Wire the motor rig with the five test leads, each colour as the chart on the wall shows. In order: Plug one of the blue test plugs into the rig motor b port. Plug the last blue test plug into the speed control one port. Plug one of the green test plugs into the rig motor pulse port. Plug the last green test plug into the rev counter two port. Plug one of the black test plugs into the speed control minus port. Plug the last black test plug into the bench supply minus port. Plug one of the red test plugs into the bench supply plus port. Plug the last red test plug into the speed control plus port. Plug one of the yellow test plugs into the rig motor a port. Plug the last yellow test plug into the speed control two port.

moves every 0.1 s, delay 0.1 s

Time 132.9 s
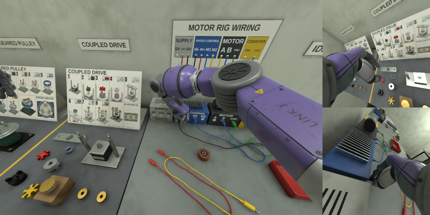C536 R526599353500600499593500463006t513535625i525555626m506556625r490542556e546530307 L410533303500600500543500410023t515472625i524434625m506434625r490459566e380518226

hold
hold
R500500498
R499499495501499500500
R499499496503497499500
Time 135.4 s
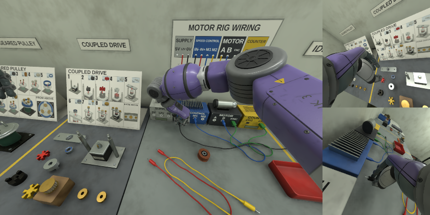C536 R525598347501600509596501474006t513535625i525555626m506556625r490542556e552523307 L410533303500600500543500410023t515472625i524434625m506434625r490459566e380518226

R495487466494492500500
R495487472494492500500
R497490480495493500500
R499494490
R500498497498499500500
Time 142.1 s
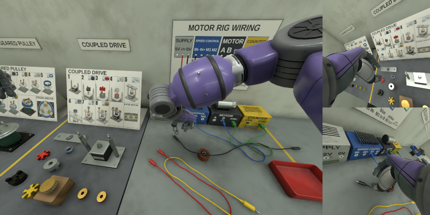C536 R523591330500600500588500548024t515527624i524566625m506567625r490540566e566511302 L410533303500600500543500410023t515472625i524434625m506434625r490459566e380518226

R496532504500490500500
R497532503500493500500
R499526501
R500518501
R500510501e497503501
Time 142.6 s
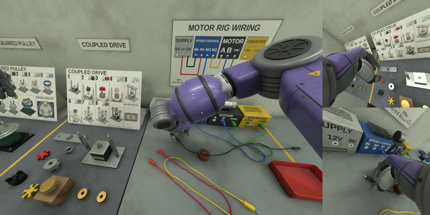C536 R522606332501600499581500559024t515527624i524566625m506567625r490540566e564520305 L410533303500600500543500410023t515472625i524434625m506434625r490459566e380518226

R500505500
hold
R500502500t500501500
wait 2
Rt501504500i500495500m500495500
hold
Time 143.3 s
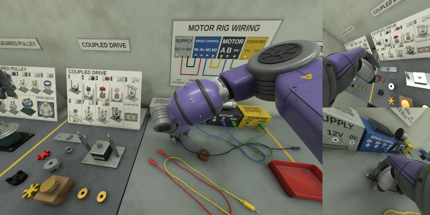C536 R522609332500600500581500559024t515527624i524566625m506567625r490540566e563521305 L410533303500600500543500410023t515472625i524434625m506434625r490459566e380518226

Ri500495500m500495500
Rt500504500i500494500m500495500
Ri500494499m500495500
Rt500503500i500493499m500495500
Rt500504500i500493499m500495500
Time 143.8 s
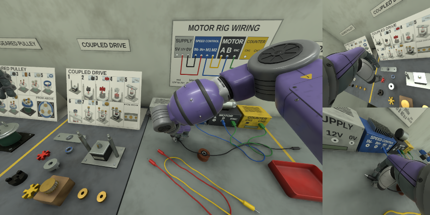C536 R522609332501600500581499559011t515533624i524560626m506558625r490540566e563521305 L410533303500600500543500410023t515472625i524434625m506434625r490459566e380518226

Rt500499500i500499500m500495500
Rt500501499i499499499m500499499
Rt501506498i499498499m500498498r500500499
Rt501511497i499495498m499497498r500500497
Rt501512497m499496498
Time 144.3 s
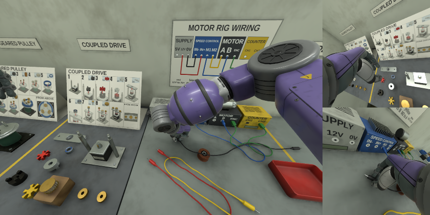C536 R522609332500600500581500559008t515533624i524558625m507555625r490540565e563521305 L410533303500600500543500410023t515472625i524434625m506434625r490459566e380518226

Rt501510497i499494498r500500497
Rm500495498r500500497
R499500499
R499498499r500500497
R500490499
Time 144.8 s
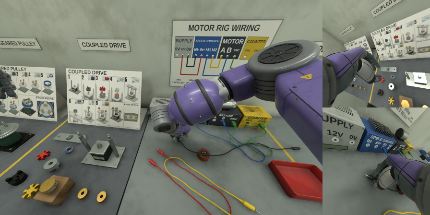C536 R522609332500600500581500559007t515535624i524557625m506555625r490540561e563521305 L410533303500600500543500410023t515472625i524434625m506434625r490459566e380518226

R500480499t501510497r500501497
R500471499500505500500
R501464498500512500500
R501464498500517500500r500501499
R500472497500518500500
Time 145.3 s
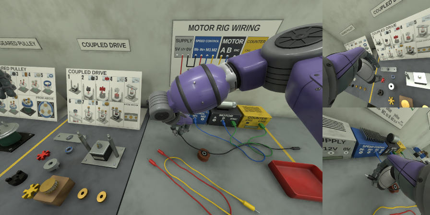C536 R522595331500600500587500550007t515535624i524557625m506555625r490541557e565514304 L410533303500600500543500410023t515472625i524434625m506434625r490459566e380518226

R500481497500519500500
R500488497500519500500r500501499e492496500
R501493498500519500500e492496500
R501497499500518500500e493500501
R501501500499519500500
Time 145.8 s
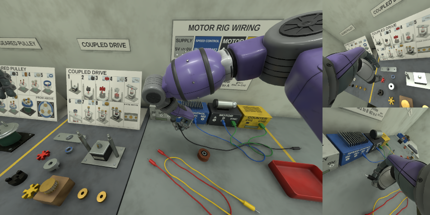C536 R522587330500600501599500516007t515535624i524557625m506555625r490543556e562510303 L410533303500600500543500410023t515472625i524434625m506434625r490459566e380518226

R501506501499519500500
R501510503500516500500
R501514505500511500500
R501513505500507500500
R501507503
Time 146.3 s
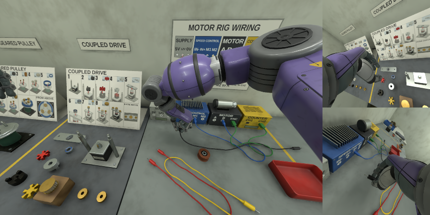C536 R523591331500600500599500488007t515535624i524557625m506555625r490543556e559515305 L410533303500600500543500410023t515472625i524434625m506434625r490459566e380518226

hold
hold
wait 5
R501505509500503500500
R503511519500505500500
R503515524500505500500
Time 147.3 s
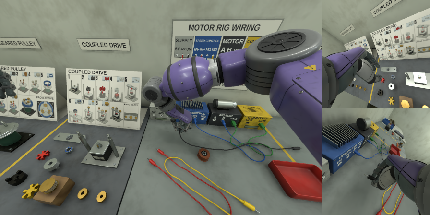C536 R523593333500600500599500485007t515535624i524557625m506555625r490543556e558517305 L410533303500600500543500410023t515472625i524434625m506434625r490459566e380518226

R503515526500505500500
R504512525500504500500
R503508522501502500500
R502503518
R501501515
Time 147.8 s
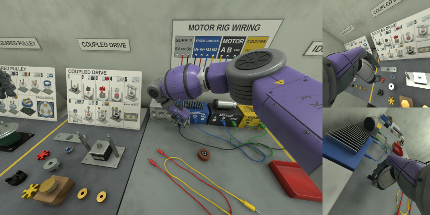C536 R525600346500600499597500477007t515535624i524557625m506555625r490543556e552525307 L410533303500600500543500410023t515472625i524434625m506434625r490459566e380518226

R502500512
R501500509
R501500507
R501500506
R501500505
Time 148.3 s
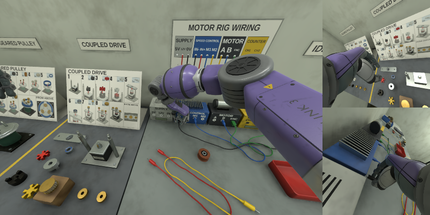C536 R526600352500600500597500477007t515535624i524557625m506555625r490543556e549527307 L410533303500600500543500410023t515472625i524434625m506434625r490459566e380518226

R500500503
hold
R500500501
hold
hold
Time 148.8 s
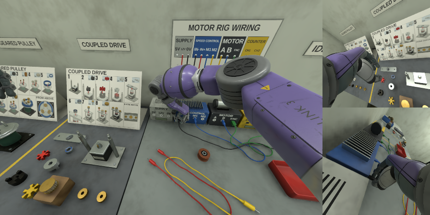C536 R526600354500600500597500477007t515535624i524557625m506556625r490543556e548528307 L410533303500600500543500410023t515472625i524434625m506434625r490459566e380518226

R500500503t502511497i499494498m499494497
R500500505t502512496i498493498
R501500506t502513496m500493497
R501500506
Rm500493497
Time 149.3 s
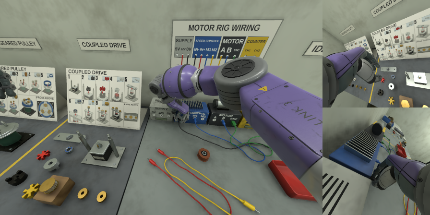C536 R526600355500600500597500477006t514535624i523557625m506555625r490543556e547528307 L410533303500600500543500410023t515472625i524434625m506434625r490459566e380518226

Ri499492497
hold
hold
hold
R500500501t501507499i499496499m500497499
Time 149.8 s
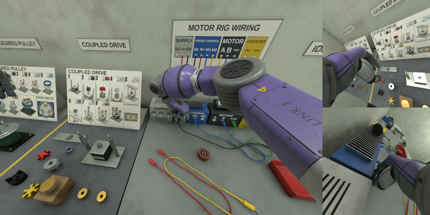C536 R526600356500600500597500477006t514535624i523557625m507555625r490543556e546528307 L410533303500600500543500410023t515472625i524434625m506434625r490459566e380518227

R500500499t500501500i499500500m500499500
R500502498500499500500t500499500i500501500m500501500
R499503498500498500500t500498500i500501500m500502500
R499502498500498500500t500498499i500502499m500502499
Ri500502500m500502500
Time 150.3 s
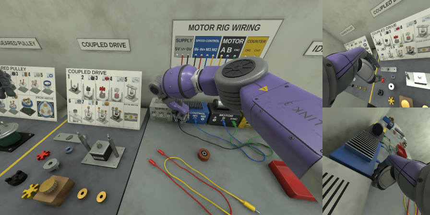C536 R526600355500600500598500479010t514533624i523559626m507557626r490543556e547528307 L410533303500600500543500410023t515472625i524434625m506434625r490459566e380518226

Ri500502500
Rt500501500i500501500m500501500
Rt500501501i500501500m500503500r500499504
Rt501500501i501497500m500496500r500497510
Rt501503501i501495500
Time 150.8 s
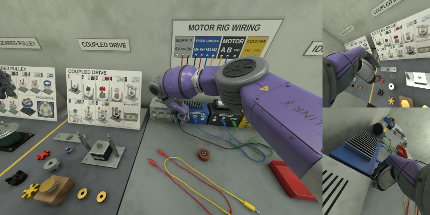C536 R526600354500600500598500480013t514532624i523561625m507560625r490542557e548528307 L410533303500600500543500410023t515472625i524434625m506434625r490459566e380518226

Rt501505500i500495500m500494500r500499506
Ri500496500m500494500
Rt501507498i499496499m499496498
Rt503522492i497488496m498488494r500501498
Rt504535484i496481492m498482490r500500497
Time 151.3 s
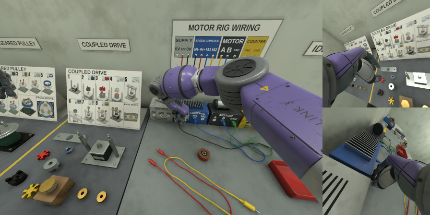C536 R526600354500600500598500480007t515534625i524557626m507555627r490540566e548528307 L410533303500600500543500410023t515472625i524434625m506434625r490459566e380518226

Rt505537482i496480491m499481489r500500497
R500500501r500500497
R500500505r500500497
R500500509t505537481m499481489r500500497
R500500512i492482492r500500497
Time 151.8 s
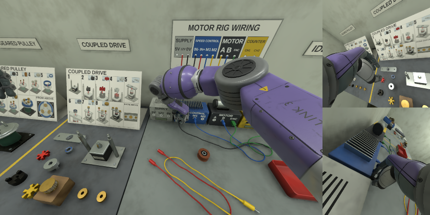C536 R526600355500600500598500479004t514535624i528555626m505554626r490540562e547528308 L410533303500600500543500410023t515472625i524434625m506434625r490459566e380518227

R500500513
R499501511r500501497
R499501510i497479491
R501500510
Rr500501499
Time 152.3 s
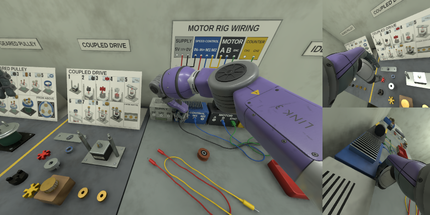C536 R526601358500600499598500479004t510537624i523557626m506555627r490541557e544531308 L410533303500600500543500410023t515472625i524434625m506434625r490459566e380518227

hold
R501500510
hold
hold
hold
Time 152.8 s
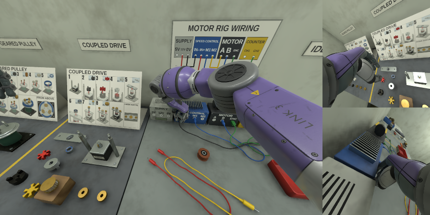C536 R526601358500600498598500479004t510537624i529556626m506555627r490542556e544531308 L410533303500600500543500410023t515472625i524434625m506434625r490459566e380518227

hold
R500500505t508533484i491482492m498480489r500501499
R500500500t507526490i492486495m499484492
R499500498t506522492i493488495m499486493
R499500497t505518494i495488496m498488494
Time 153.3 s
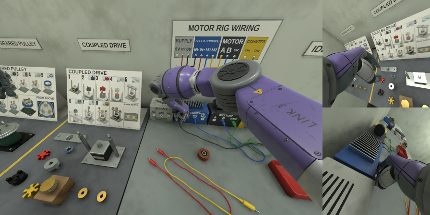C536 R526600357500600500598500479004t511537624i526557626m508555627r490543555e546529307 L410533303500600500543500410023t515472625i524434625m506434625r490459566e380518226

R500500498t503517495i497489496m496489495
Rt502513496i498491497m497491496
hold
Rt502513496
Ri498492497
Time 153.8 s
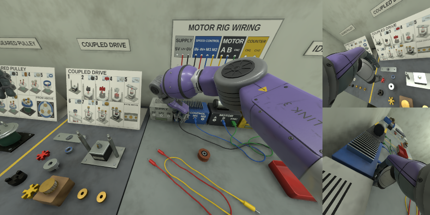C536 R527600356500600501598500479006t514535625i525557627m507555627r490543555e547528307 L410533303500600500543500410023t515472625i524434625m506434625r490459566e380518226

Rt502508498i498496498m499497497r500499503
Rt502499499i499504499m500506498r500497506
Rt501492500i500510500m500512499r500498506
Rt501491499i500510499m500512499r500498507
R500500500t500493500i499507499m499508500r500500506
Rm499502500r500500504
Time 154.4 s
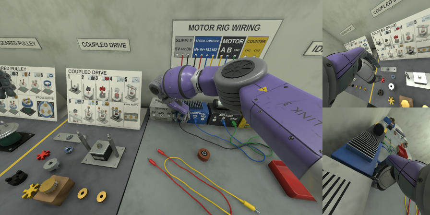C536 R526600355500600500598500480021t515529624i525565626m507565625r490540562e547528307 L410533303500600500543500410023t515472625i524434625m506434625r490459566e380518226

hold
R500498500
R501487497500499500500i500499500
R504475493500497500500
R510465488500488500500
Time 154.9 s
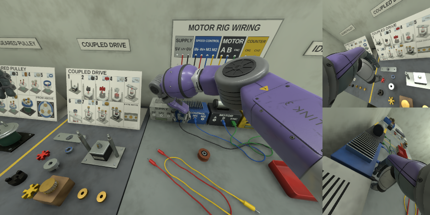C536 R526598355500600500598500480027t515526624i523568625m506567625r490540566e548527307 L410533303500600500543500410023t515472625i524434625m506434625r490459566e380518226

R516462483499479500500e537460490
R521466481499475500500
R523470481500473500500
R524475482500472500500
R525479482499472500500
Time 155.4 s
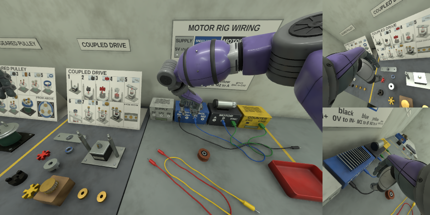C536 R535580346500600501598500518026t515526624i523567625m506567625r490540566e569509301 L410533303500600500543500410023t515472625i524434625m506434625r490459566e380518226

R526481482499472499500
R526483482499472500500e552502472
R525485483499472500500e553515471
R525486484500472500500e554522467
R525488485500472500500e549528465
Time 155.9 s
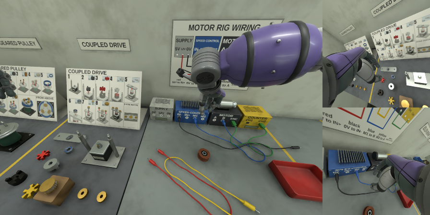C536 R549570337500600500575500566026t515526624i523567625m506567625r490540566e596507286 L410533303500600500543500410023t515472625i524434625m506434625r490459566e380518226

R524490485500472500500e543531463
R521492487500476500500e534528465
R517494490500480499500
R510497494499488499500
hold
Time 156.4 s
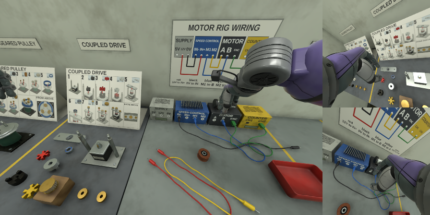C536 R561564329500600501537499593026t515526624i523567625m506567625r490540566e617521267 L410533303500600500543500410023t515472625i524434625m506434625r490459566e380518226

hold
hold
hold
B500498500
B500496499
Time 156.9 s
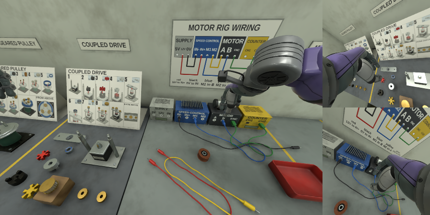C536 R562564329500600500534500594026t515526624i523567625m506567625r490540566e618522266 L410533303500600500543500410023t515472625i524434625m506434625r490459566e380518226

B500493498
B499491497
R501500500 B499488497
B499485496
B499483495
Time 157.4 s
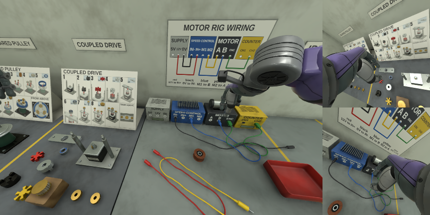C536 R562564329500600500534500594026t515526624i523567625m506567625r490540566e617522266 L410533303500600500543500410023t515472625i524434625m506434625r490459566e379518226

B498480495
B498478494
B498476494
B498474493
B498472492
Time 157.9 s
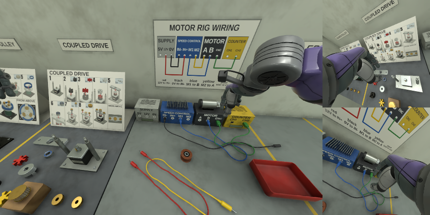C536 R562564329500600500534500594026t515526624i523567625m506567625r490540566e617522266 L410533303500600500543500410023t515472625i524434625m506434625r490459566e378518226

B498469492
B498467491
B498466491
B497466491
B497464490
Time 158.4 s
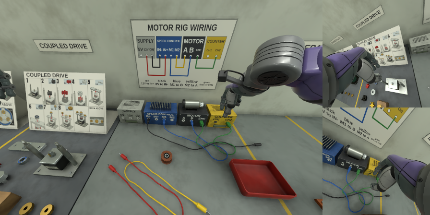C536 R562564329500600500534500594026t515526624i523567625m506567625r490540566e616522266 L410533303500600500543500410023t515472625i524434625m506434625r490459566e378518226

B497463490
B497461490
B497460490
B497460489
B497461489
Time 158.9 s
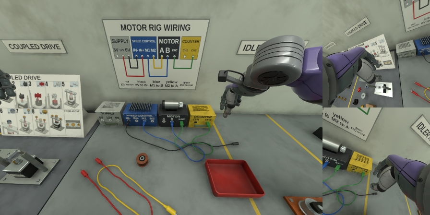C536 R562564329500600500534500594026t515526624i523567625m506567625r490540566e616522266 L410533303500600500543500410023t515472625i524434625m506434625r490459566e378518226

B497461489
B497460489
B497460489
B497460490
B497461490
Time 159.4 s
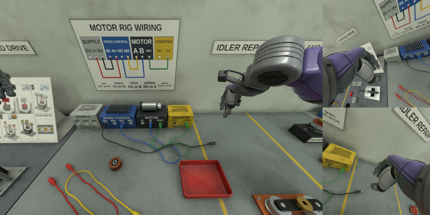C536 R562564329500600500534500594026t515526624i523567625m506567625r490540566e615522266 L410533303500600500543500410023t515472625i524434625m506434625r490459566e377518225

B497463490
B497463490
B498465491
B498467491
B498467491
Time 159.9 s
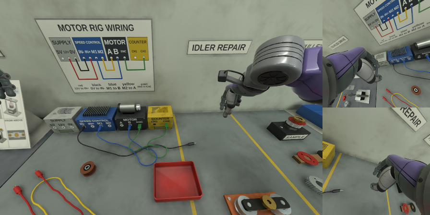C536 R562564329500600500534500594026t515526624i523567625m506567625r490540566e616522266 L410533303500600500543500410023t515472625i524434625m506434625r490459566e378518226

B498470492
B498471492
B498473493
B498476493
B498478494
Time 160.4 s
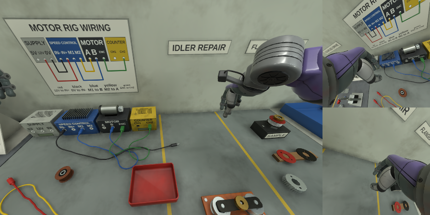C536 R562564329500600500534500594026t515526624i523567625m506567625r490540566e616522266 L410533303500600500543500410023t515472625i524434625m506434625r490459566e378518226

B498480495
B499482496
B499485496
B499488496
B499491497
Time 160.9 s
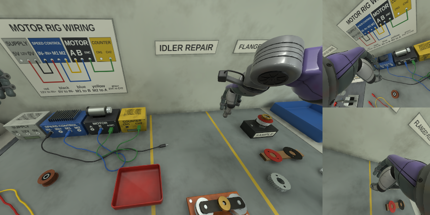C536 R562564329500600500534500594026t515526624i523567625m506567625r490540566e617522266 L410533303500600500543500410023t515472625i524434625m506434625r490459566e379518226

B500493498
B500496499
hold
hold
hold
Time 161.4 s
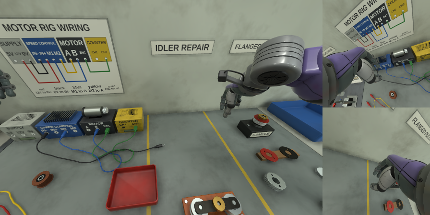C536 R562564329500600500534500594026t515526624i523567625m506567625r490540566e618522266 L410533303500600500543500410023t515472625i524434625m506434625r490459566e380518226

hold
hold
hold
hold
L511506502500501500500
L523513505
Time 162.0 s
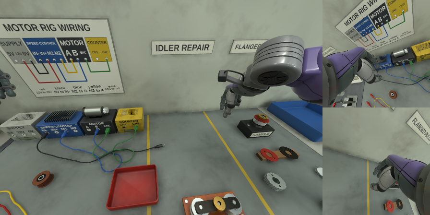C536 R562564329500600500534500594026t515526624i523567625m506567625r490540566e618522266 L410533303500600500543500410023t515472625i524434625m506434625r490459566e380518226

L533520508500502500500
L538523509500503500500
L541525509500503500500
L542525510500502500500e510495528
L544526510500502500500e513494531
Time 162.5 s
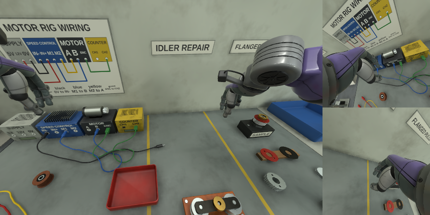C536 R562564329500600500534500594026t515526624i523567625m506567625r490540566e618522266 L427543307500600500539500408023t515472625i524434625m506434625r490459566e383518236

L543526510500503499500e515497532
L543527510500503499500e518498534
L543527510e521499536
L543527510500502500500e524504538
L542527510500503500500e526505536
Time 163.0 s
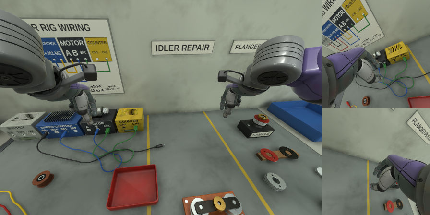C536 R562564329501600500534500594026t515526624i523567625m506567625r490540566e618522266 L451558312500600500535500406023t515472625i524434625m506434625r490459566e392516254

L542527509501503500500
L542527509501502500500
L542527510500502500500
L542528510500503500500
L540528509500503499500e534513525
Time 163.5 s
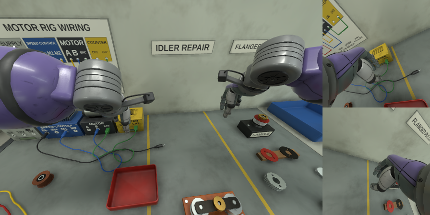C536 R562564329501600500534500594026t515526624i523567625m506567625r490540566e618522266 L474572317500600500531500405023t515472625i524434625m506434625r490459566e409520274

L537527508501502499500e533512521
L532525507501502500500
L527522506500502500500
L518518504
L511512502
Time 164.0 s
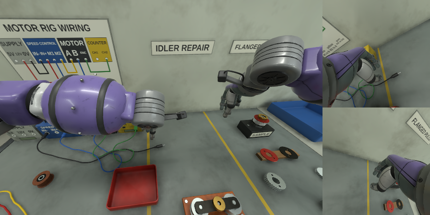C536 R562564329500600500534500594026t515526624i523567625m506567625r490540566e618522266 L493587321500600499527500404023t515472625i524434625m506434625r490459566e426528285

L505508501
L502504501
hold
L501501500
hold
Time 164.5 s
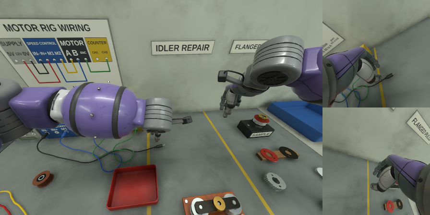C536 R562564329500600500534500594026t515526624i523567625m506567625r490540566e618522266 L496591322500600500527500404023t515472625i524434625m506434625r490459566e429530286

hold
hold
L501512500500501500500
L503525500e504512502
L503532500e505516502
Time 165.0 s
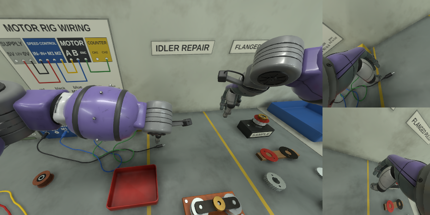C536 R562564329500600500534500594026t515526624i523567625m506567625r490540566e618522266 L497595322500600500526500404023t515472625i524434625m506434625r490459566e429532286

L502532500e503518501
L501526500e503514501
L501518500
L501510500
L500505500
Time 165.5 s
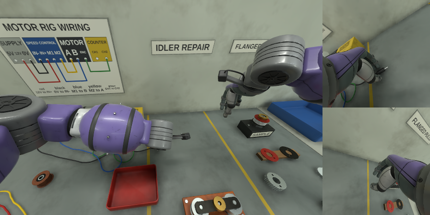C536 R562564329500600500534500594026t515526624i523567625m506567625r490540566e618522266 L498607322500600500526500403023t515472625i524434625m506434625r490459566e432539287

hold
L500502500500501500500
hold
hold
Lt500496500i500503500m500503500
Lt500494500i500505500m500505500
